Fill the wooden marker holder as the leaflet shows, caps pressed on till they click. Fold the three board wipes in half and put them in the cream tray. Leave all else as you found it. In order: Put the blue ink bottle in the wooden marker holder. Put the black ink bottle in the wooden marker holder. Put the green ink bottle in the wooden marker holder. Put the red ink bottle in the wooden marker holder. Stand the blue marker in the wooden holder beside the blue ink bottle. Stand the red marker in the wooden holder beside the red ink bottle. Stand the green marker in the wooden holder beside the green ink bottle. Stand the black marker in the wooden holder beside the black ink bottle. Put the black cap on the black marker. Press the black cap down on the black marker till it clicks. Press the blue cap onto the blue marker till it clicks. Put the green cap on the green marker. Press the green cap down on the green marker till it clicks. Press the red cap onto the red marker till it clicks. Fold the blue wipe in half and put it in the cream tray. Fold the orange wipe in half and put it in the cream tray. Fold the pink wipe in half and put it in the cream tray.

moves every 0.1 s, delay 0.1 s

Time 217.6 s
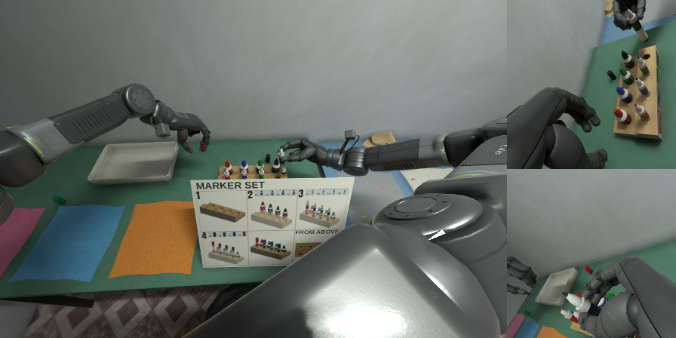C552 R527620359403513479481509598014t515532624i524560625m507561626r490543556l478542551e615557307 L456613362500600499421500439030t515476624i524430626m507431626r490460566l479461559e408551278 E470552

R517496502505512511500
R512502502504510508500t503514496m499493497
R503510500503508505500e497515501
R493516497e500528492
R487519496e499532491
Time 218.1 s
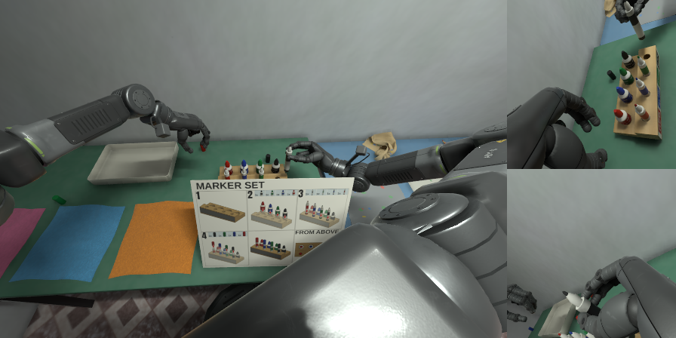C552 R531623360400502495495501600013t516532624i524561625m506560625r490543556l478542551e614563307 L456614362500600500421500439030t515476624i524430626m507431626r490460566l479461559e408551278 E470552

R485521496e497532493
R488519496
R491510498500500501500
R495505498
R497502498500500500500
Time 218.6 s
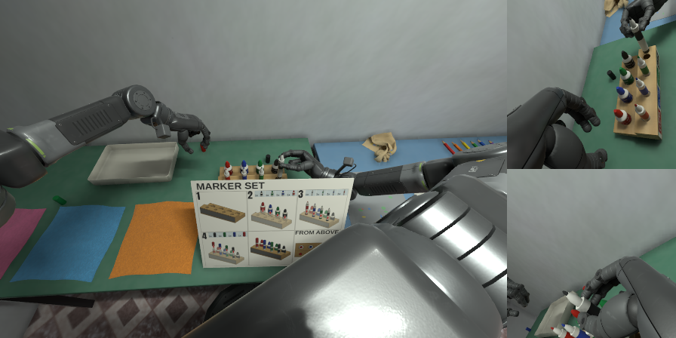C552 R526631359400501495495501600013t516532624i524561625m506560625r490543556l478542551e613574305 L456614362500600499421500439030t515476624i524430626m507431626r490460566l479461559e408551278 E470552

hold
hold
Rt501514496
hold
R500499499
hold
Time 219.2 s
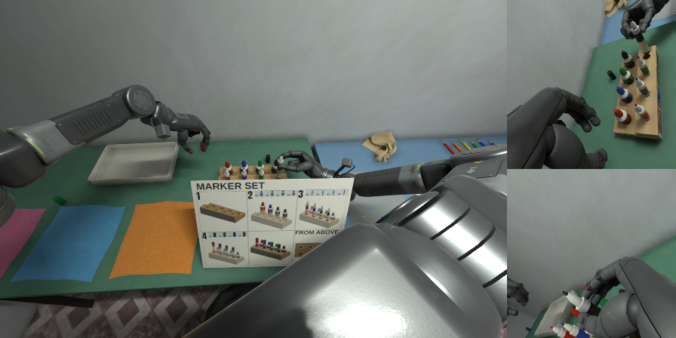C552 R526631359400502495495501600013t515532624i524561625m506560625r490543556l478542551e613574305 L456614362500600499421500439030t515476624i524430626m507431626r490460566l479461559e408551278 E470552

R500500499501500501500
R500501499
R499502499501500501500
R499502499501500501500
R500502499502500502500
R500502499
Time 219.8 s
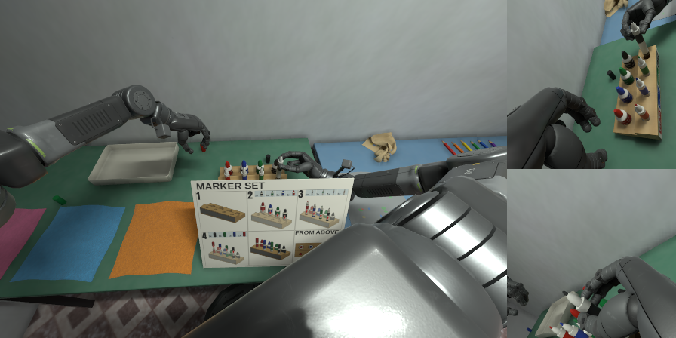C552 R526632359400500495495500600013t515532624i524561625m506560625r490543556l478542551e612577305 L456614362500600499421500439030t515476624i524430626m507431626r490460566l479461559e408551278 E470552

hold
R499500499
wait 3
R500499499
hold
R500500499
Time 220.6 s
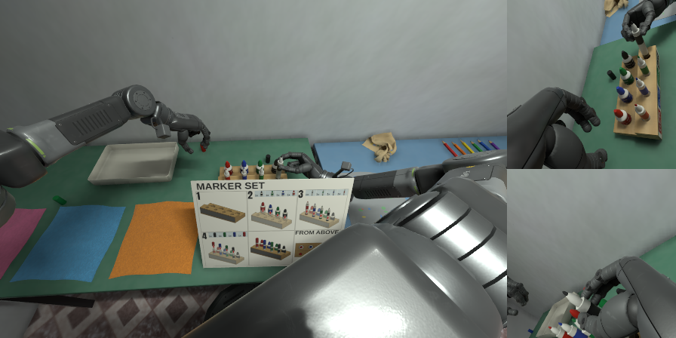C552 R526633360400499495495499600013t515532624i524561625m506560625r490543556l478542551e612578305 L456614362500600499421500439030t515476624i524430626m507431626r490460566l479461559e408551278 E470552

R499501499t500514495
R499502499
R499502498
R500502498
R500503499
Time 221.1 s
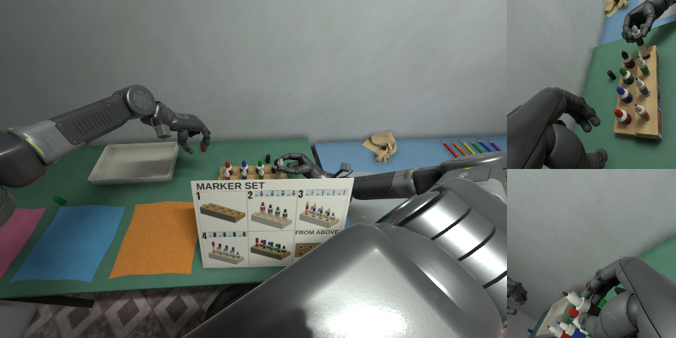C552 R526635360400499495495499600013t515532624i524560625m506560625r490543556l478542551e611579305 L456614362500600499421500439030t515476624i524430626m507431626r490460566l479461559e408551278 E470552

R500503499
R500503499
R500503499
R499503499
R499503499
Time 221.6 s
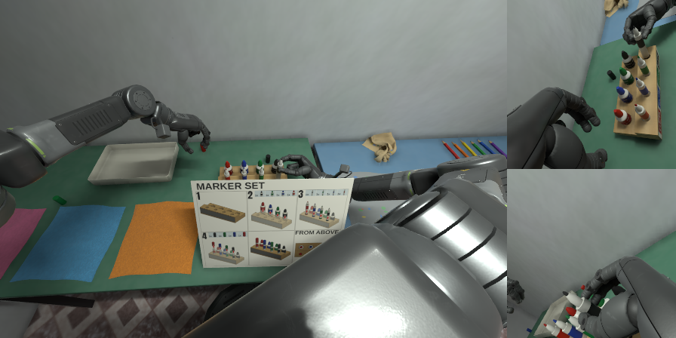C552 R526637360400499495495499600013t515532624i524561625m506560625r490543556l478542551e611581305 L456614362500600499421500439030t515476624i524430626m507431626r490460566l479461559e408551278 E470552

R500503499
R500503499
R499502499
R499501499
hold
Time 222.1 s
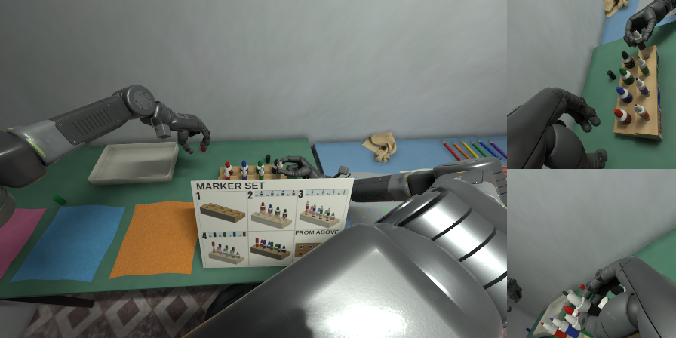C552 R526639360400499495495499600013t515532624i524561625m506560625r490543556l478542551e610583304 L456614362500600499421500439030t515476624i524430626m507431626r490460566l479461559e408551278 E470552

R500500498
hold
hold
hold
Rt501511497i499495498m500495498
Rt500504499i500498499m500498499
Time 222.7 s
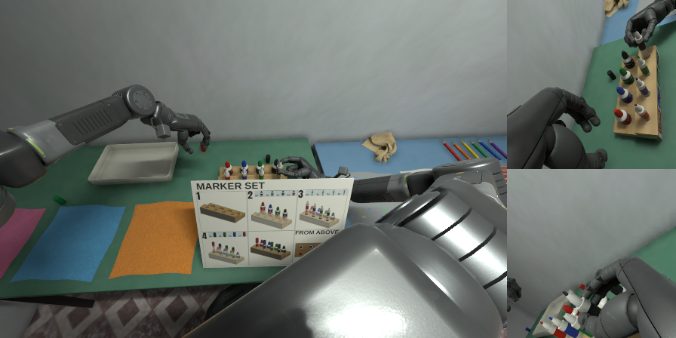C552 R526639360400499495495499600013t515532624i524561625m506560625r490543556l478542551e610583304 L456614362500600499421500439030t515476624i524430626m507431626r490460566l479461559e408551278 E470552

Rt500499500i500501500m500501500
Rt500499500i500501500m500501500
Rt500499500i500502500m500502500
Rt500498500i500503500m500502500
Rt500495500i500506500m500506500r500499501l500500501
Rr500498503l500499504
